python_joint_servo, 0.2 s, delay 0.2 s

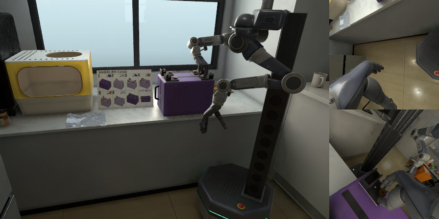R joints 38 77 -94 84 113 -95 -106, 385 -132 962, 1 0 -100, -89 46 0, 22, tips 14 28 125, 24 65 126, 6 65 126, -10 40 66, -22 39 60. L joints -13 -57 17 129 0 -63 -1, 128 306 812, -44 26 -86, -90 -4 44, 96, tips 15 12 123, 21 -106 124, 4 -106 125, -13 -107 122, -28 -104 102. Torso joints 638. Base. Camera -150 1357 1392, 44 -80 -41, -87 -50 3
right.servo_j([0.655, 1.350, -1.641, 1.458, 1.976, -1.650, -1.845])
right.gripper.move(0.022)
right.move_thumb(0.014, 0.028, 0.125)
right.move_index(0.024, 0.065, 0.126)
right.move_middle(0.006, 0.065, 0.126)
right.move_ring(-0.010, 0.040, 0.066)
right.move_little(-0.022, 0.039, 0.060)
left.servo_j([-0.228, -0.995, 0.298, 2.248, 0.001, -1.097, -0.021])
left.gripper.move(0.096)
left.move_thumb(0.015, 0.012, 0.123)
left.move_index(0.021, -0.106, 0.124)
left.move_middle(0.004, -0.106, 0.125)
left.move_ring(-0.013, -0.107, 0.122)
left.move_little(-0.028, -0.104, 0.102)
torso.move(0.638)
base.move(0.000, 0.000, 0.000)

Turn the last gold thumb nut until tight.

right.servo_j([0.865, 1.314, -1.649, 1.621, 1.944, -1.386, -1.430])
right.gripper.move(0.004)
right.move_thumb(0.017, 0.050, 0.117)
right.move_index(0.023, 0.056, 0.122)
right.move_middle(0.005, 0.055, 0.121)
right.move_ring(-0.010, 0.040, 0.061)
right.move_little(-0.021, 0.040, 0.056)
left.servo_j([-0.228, -0.997, 0.299, 2.249, 0.002, -1.096, -0.022])
